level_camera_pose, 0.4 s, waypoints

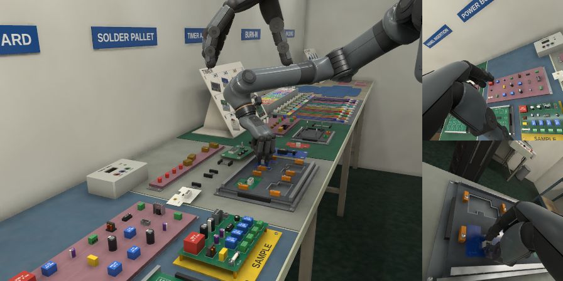R 154 369 1003, 1 100 3, 58 2 -82, 0, tips 16 37 123, 24 57 124, 6 45 63, -14 42 56. L 59 39 566, 0 100 0, 100 0 -3, 96, tips 17 13 122, 29 -106 123, 6 -107 125, -18 -107 121. Base. Camera 401, 0 30 96, 100 1 0
R539592501501600503558502418000t500500500i500500500m500500500r500500500 L515510392500600500600500497096t500500500i500500500m500500500r500500500 B500500500

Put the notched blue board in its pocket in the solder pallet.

R539593500499600507558507419000t503510497i499490496m500500501r500500501
